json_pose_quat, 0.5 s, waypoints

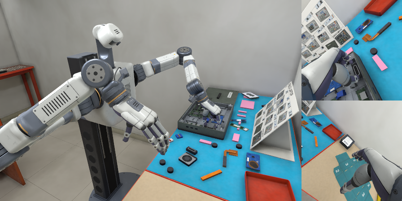R 460 -340 304, 0 0 -100, 99 17 0, 96, tips 15 -12 123, 21 106 124, 4 106 125, -13 107 122, -28 104 102. L 534 212 67, 0 0 -100, -100 2 0, 25, tips 15 -19 125, 15 -75 125, 6 -43 74, -10 -41 66, -22 -39 59. Base. Camera 701 -709 628, -46 79 -41, 87 48 -5
{"right": {"position": [0.460, -0.340, 0.304], "rotation": [0.001, -0.644, -0.765, 0.001], "gripper": 0.096, "thumb": [0.015, -0.012, 0.123], "index": [0.021, 0.106, 0.124], "middle": [0.004, 0.106, 0.125], "ring": [-0.013, 0.107, 0.122], "little": [-0.028, 0.104, 0.102]}, "left": {"position": [0.534, 0.212, 0.067], "rotation": [0.001, 0.699, -0.715, -0.002], "gripper": 0.025, "thumb": [0.015, -0.019, 0.125], "index": [0.015, -0.075, 0.125], "middle": [0.006, -0.043, 0.074], "ring": [-0.010, -0.041, 0.066], "little": [-0.022, -0.039, 0.059]}, "base": [0.000, 0.000, 0.000]}

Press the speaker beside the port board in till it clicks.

{"left": {"position": [0.534, 0.213, 0.068], "rotation": [0.004, 0.699, -0.715, 0.001], "gripper": 0.012, "thumb": [0.015, -0.029, 0.125], "index": [0.015, -0.066, 0.125], "middle": [0.006, -0.043, 0.075], "ring": [-0.010, -0.040, 0.066], "little": [-0.021, -0.039, 0.060]}}
